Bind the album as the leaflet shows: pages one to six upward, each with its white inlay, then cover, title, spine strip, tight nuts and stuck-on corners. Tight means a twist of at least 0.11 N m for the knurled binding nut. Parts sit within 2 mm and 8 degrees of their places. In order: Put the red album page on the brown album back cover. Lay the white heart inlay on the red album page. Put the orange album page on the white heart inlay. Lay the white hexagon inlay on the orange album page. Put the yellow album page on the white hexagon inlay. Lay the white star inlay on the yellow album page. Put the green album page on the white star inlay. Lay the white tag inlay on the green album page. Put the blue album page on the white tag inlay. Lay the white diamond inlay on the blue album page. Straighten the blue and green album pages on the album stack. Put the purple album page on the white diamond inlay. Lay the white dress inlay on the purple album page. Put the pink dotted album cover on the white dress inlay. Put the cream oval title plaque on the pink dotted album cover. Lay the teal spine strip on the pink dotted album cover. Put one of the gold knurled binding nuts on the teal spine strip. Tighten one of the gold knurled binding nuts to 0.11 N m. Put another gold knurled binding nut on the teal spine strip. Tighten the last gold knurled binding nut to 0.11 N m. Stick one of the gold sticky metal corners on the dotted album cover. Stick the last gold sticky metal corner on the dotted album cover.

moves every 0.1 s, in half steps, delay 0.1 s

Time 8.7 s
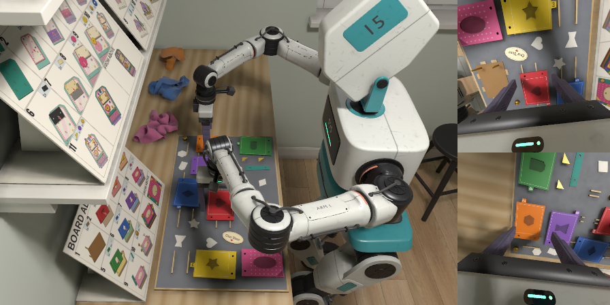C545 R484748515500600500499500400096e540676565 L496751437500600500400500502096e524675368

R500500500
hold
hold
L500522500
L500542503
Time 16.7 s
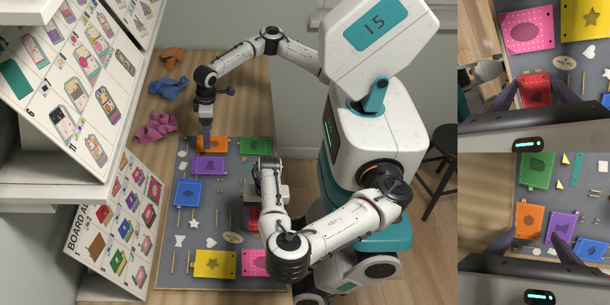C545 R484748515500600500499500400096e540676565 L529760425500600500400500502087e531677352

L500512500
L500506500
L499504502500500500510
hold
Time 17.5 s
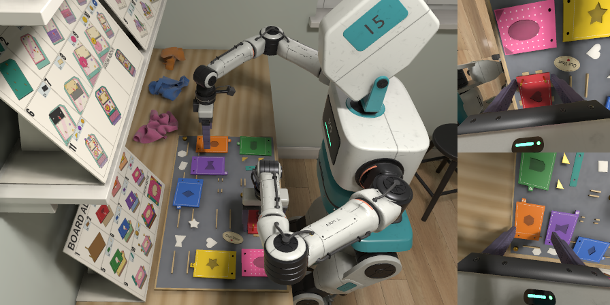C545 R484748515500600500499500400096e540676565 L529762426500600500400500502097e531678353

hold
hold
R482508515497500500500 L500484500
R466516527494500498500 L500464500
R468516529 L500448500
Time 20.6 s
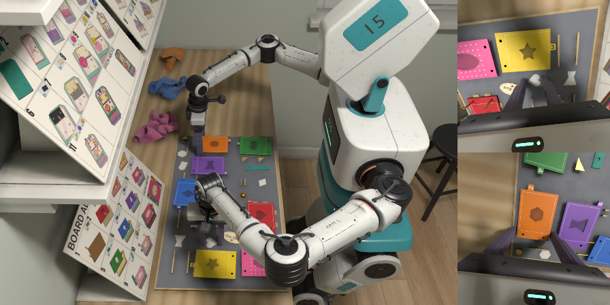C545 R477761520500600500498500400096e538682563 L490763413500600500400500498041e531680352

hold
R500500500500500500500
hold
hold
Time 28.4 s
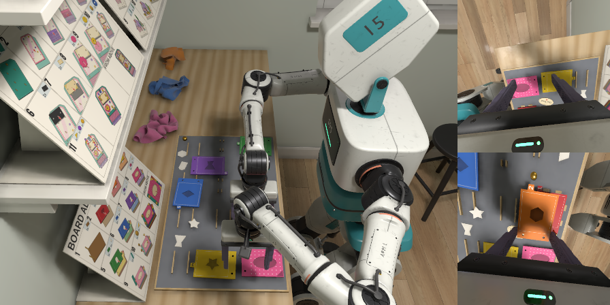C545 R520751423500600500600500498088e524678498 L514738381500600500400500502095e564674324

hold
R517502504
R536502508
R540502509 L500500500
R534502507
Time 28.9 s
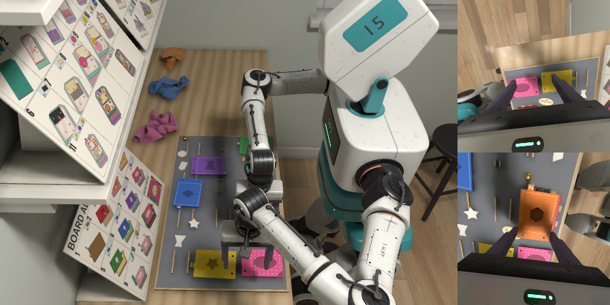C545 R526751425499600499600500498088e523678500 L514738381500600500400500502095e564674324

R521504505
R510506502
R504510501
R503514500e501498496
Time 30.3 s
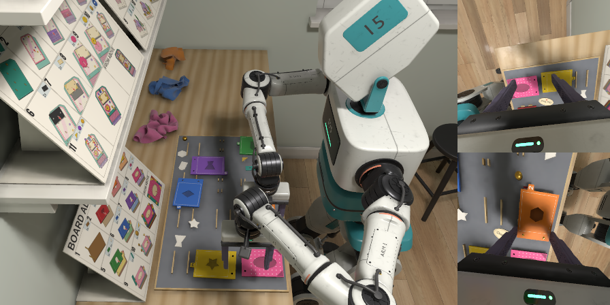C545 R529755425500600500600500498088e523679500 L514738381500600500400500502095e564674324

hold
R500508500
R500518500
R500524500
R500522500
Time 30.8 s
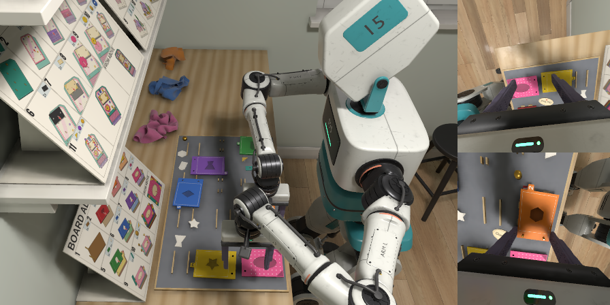C545 R529758425500600500600500498088e523681500 L514738381500600500400500502095e564674324

R500516500
R500510500
R500506500
R500504500500500500510
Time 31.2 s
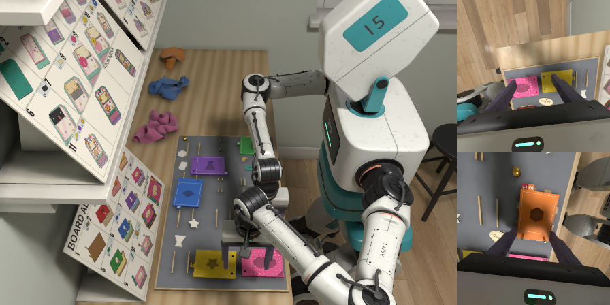C545 R529761425500600500600500498088e523682500 L514738381500600500400500502095e564674324

hold
hold
hold
hold
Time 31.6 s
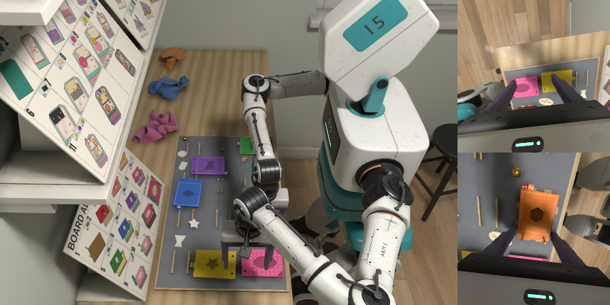C545 R529761425500600500600500498098e523683499 L514738381500600500400500502095e564674324

hold
R500484500
R500466500
R500452500e501470498
R497448505501502498460e501466506
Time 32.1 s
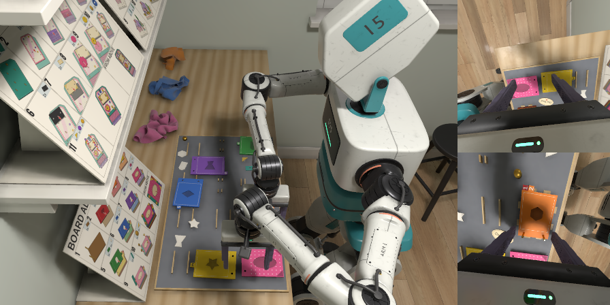C545 R529756425500600500600500498098e523681500 L514738381500600500400500502095e564674324

R474458530501510498460
R446474562501520498460
R429480584501526498500
R422482594502530497460
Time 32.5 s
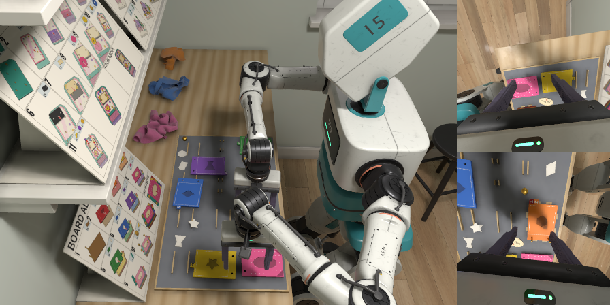C545 R519747437501600500599499485066e522675512 L514738381500600500400500502095e564674324

R418484596504532498474
R417488598504532498500e507492571
R415492599503534500500e510492569
R415496599503534500500e510500556
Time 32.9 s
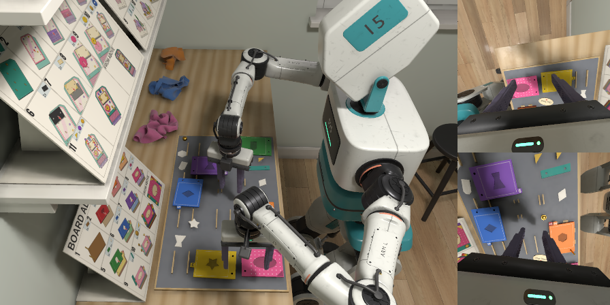C545 R502745456503600501593498464040e523674525 L514738381500600500400500502095e564674324

R417502598504532498500e511502547
R418506599504532498500
R418510599504532501500
R417514598504532501500
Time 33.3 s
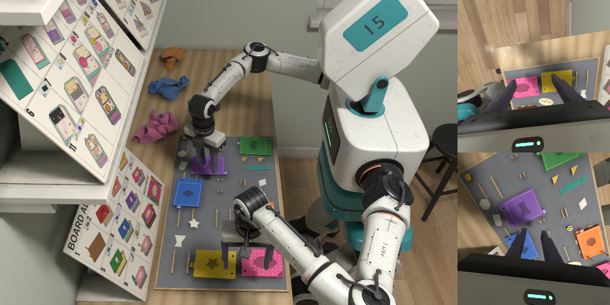C545 R482746480505600502579497439040e525676537 L514738381500600500400500502095e564674324

R415518597504532501500
R419522595504532501500
R430522583504528501500
R444520566504522501500
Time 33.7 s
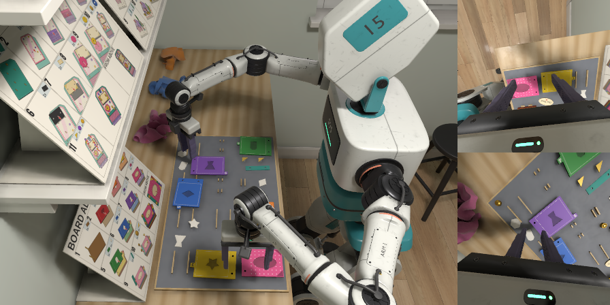C545 R466749499507600503564498423040e525679537 L514738381500600500400500502095e564674324

R459516544503514502500
R474510526503508502500
R486506512502504501500
R492502504502502501500
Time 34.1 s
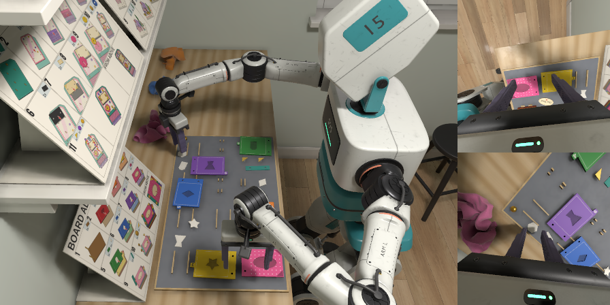C545 R458753508507600504556499417040e523682532 L514738381500600500400500502095e564674324

hold
R498500499
hold
hold
hold
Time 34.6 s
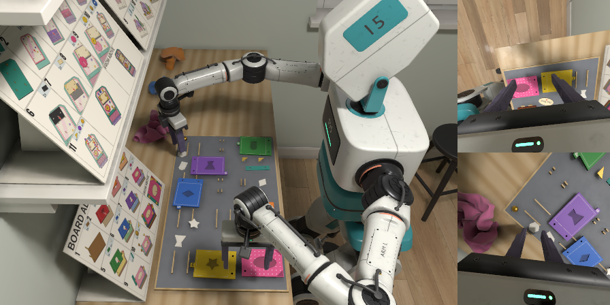C545 R457753508507600505556500417040e523682531 L514738381500600500400500502095e564674324

R502522501495498504500e506504526 L495506507500480500500
R503542502490498508500e507512542 L489512512500458500500
R502544504492498504500 L483520520500436500500
R502534501 L480526525500420500500
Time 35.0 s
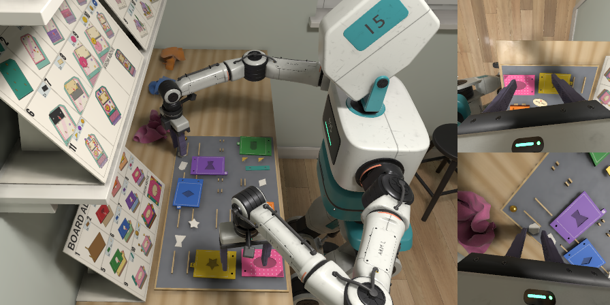C545 R458760509504600500557498418040e525684537 L512740383500600500404500472095e561674326

R501520498 L479528527500412500500
R500510500 L479526527500410500500
R500504500 L479526527500410500500e468498521
R500502500500500500492 L482526526500412500500e472496519
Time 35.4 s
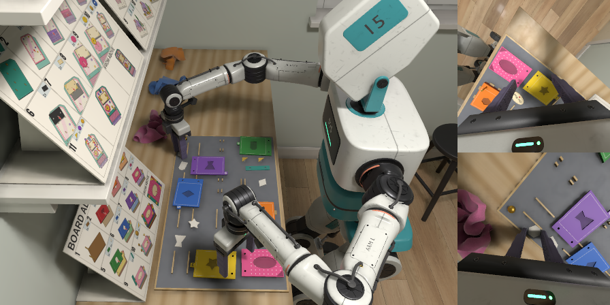C545 R458762509504600500557498418040e525686537 L508746388500600500436500423095e555675329

L483522525502424501500
R500500500 L485518518502438501500
L489512512500456500500
L494508508500472500500
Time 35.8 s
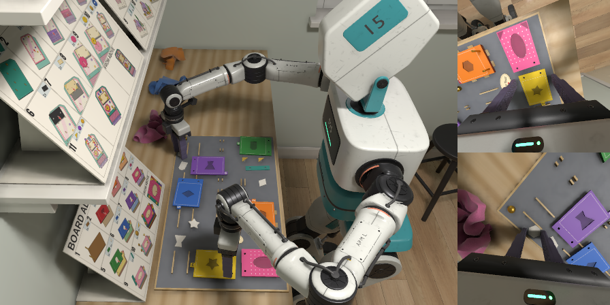C545 R458763509504600500557498418032e525686537 L504751393500600500487500401095e549675334

L497504505500486500500
R500500500500500500494 L499502502500494500500
hold
hold
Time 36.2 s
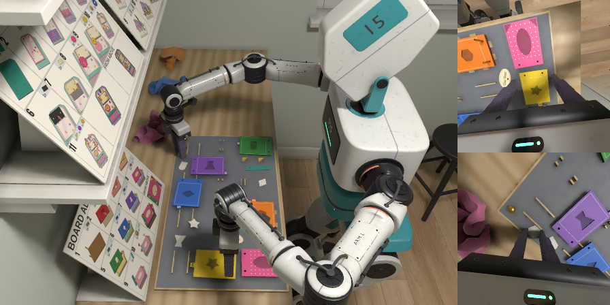C545 R458763509504600500557498418031e525686537 L504751394500600500495500400095e548675334

R500500500500500500491
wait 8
R500472500 L500522500
R503448495 L500542500502500501500
R527452472500490500500 L500544500
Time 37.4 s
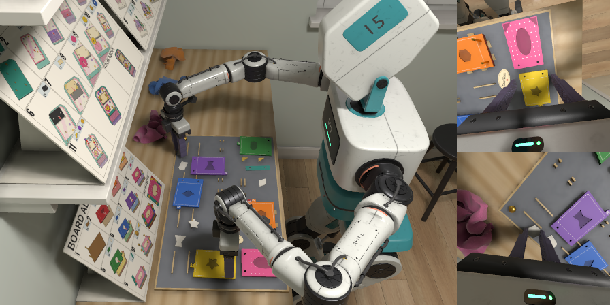C545 R458759509503600500557498418030e525685537 L504754394501600500495500400095e548676334

R552470446498478499500 L500532500
R571476427497472500500e513478531 L500520500
R583478417497470500500e508476520 L500510500e499496502
R589482411498468499500e502482504 L500504500
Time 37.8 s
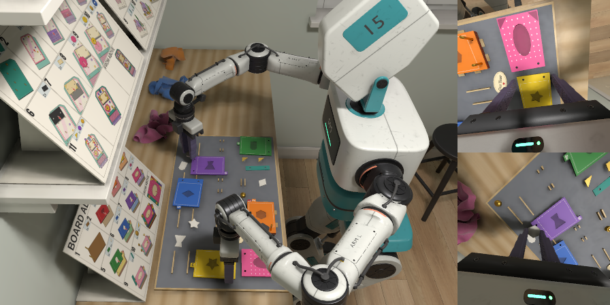C545 R473751494502600500572498430030e527678544 L504761394500600500495500400095e547678334

R588486410498466499500e497486490 L500502500499500502493
R588492410498466499500
R589496408498466499500
R588500410500466500500
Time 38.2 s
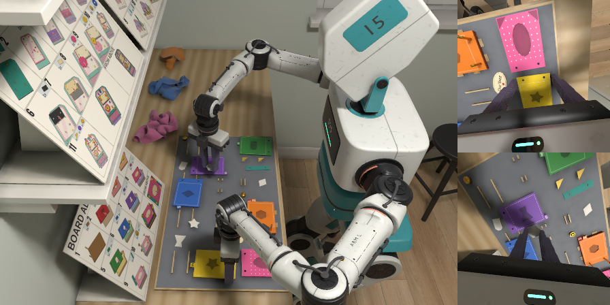C545 R492749474502600500587499451030e526676540 L504761394499600500495500400089e547678334

R588504410500466500500
R587510412498466499500
R587514412497466500500e487500439 L500500500500500500488
R587520412499468502500e488502430
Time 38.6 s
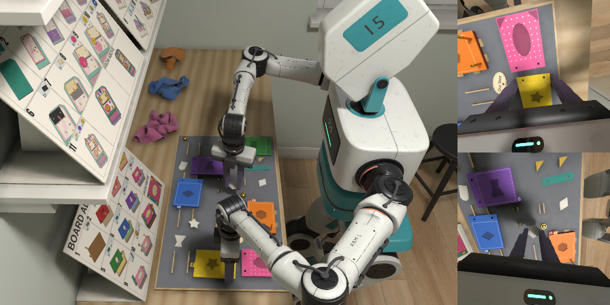C545 R509750457501600500596499472030e524677532 L504761394499600500495500400087e547678334

R584522415500468500500e490508420
R568520431500474500500
R550516450497480500500
R532512469498488499500
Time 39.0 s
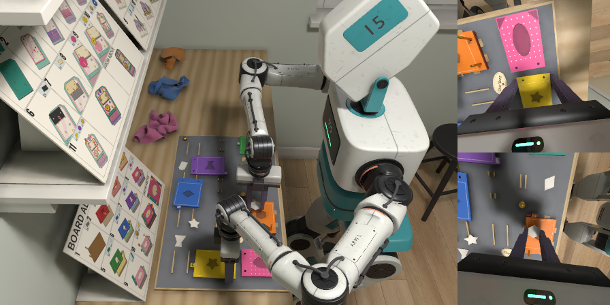C545 R527755439500600500600500496030e522678513 L504761394499600500495500400087e547678334

R517508483498494499500
R506514492
R501520498
R499516502
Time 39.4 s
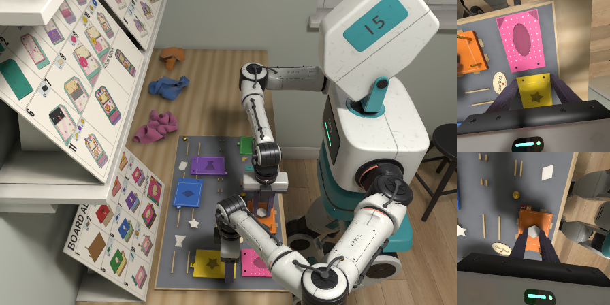C545 R529758437500600500600500498030e522680511 L504761394499600500495500400087e547678334

hold
hold
R500500500
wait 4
R500502497
hold
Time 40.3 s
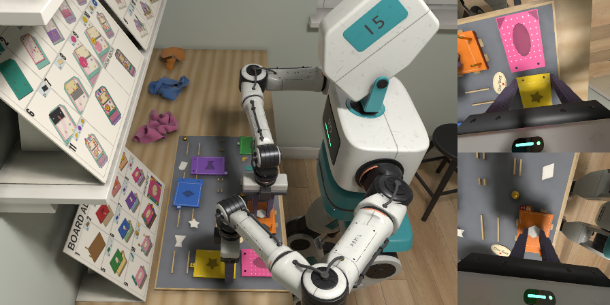C545 R529759437500600500600500498030e522681511 L504761394499600500495500400087e547678334

R500504500
hold
R500502500502500501510
R500500500502500501508
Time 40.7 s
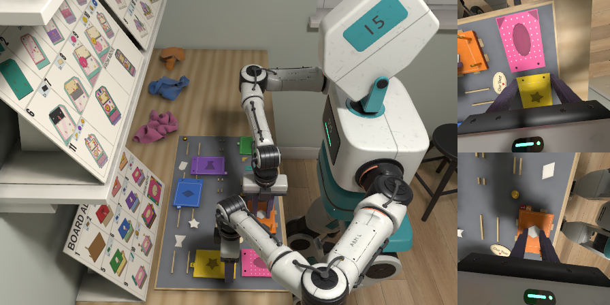C545 R529760437500600500600500498030e522681511 L504761394499600500495500400087e547678334

hold
R500500500
hold
R500496500
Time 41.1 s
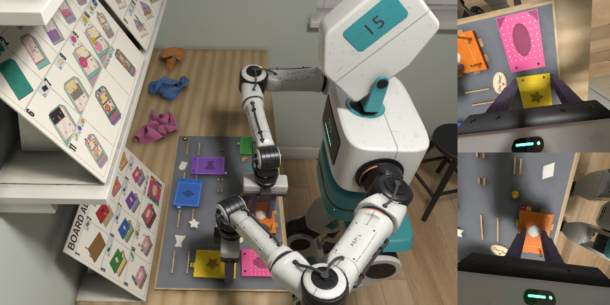C545 R529760437500600500600500498038e522681510 L504761394499600500495500400087e547678334

R500490500
R500486500
R500486500
hold
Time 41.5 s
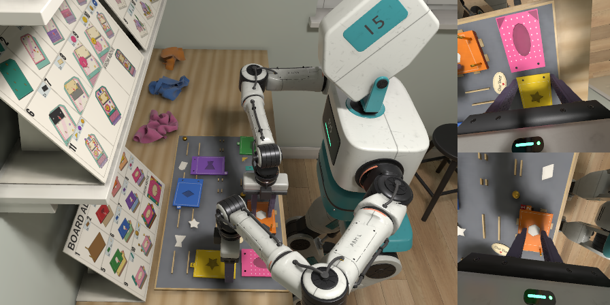C545 R529757437500600500600500498038e522680511 L504761394499600500495500400087e547678334

hold
hold
R500492524500482500540 L500482500
R504484554500458500540 L502466504500506500500
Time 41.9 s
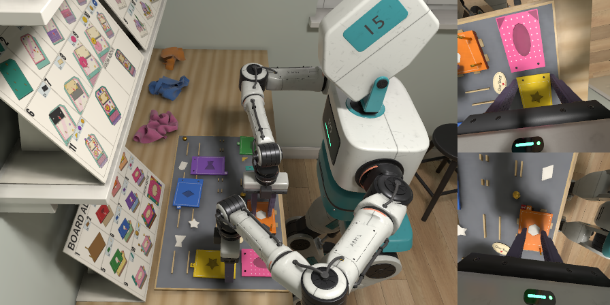C545 R529756439500600500600500504038e522679513 L504760394499600500495500400087e548678334

R506478585498434499540e505484587 L512462528500534500500
R507476608500416497540e514480612 L524464553500566500500
R506478619501408498540 L533468572498590499500
R506480619502406501535 L538472581498604499500
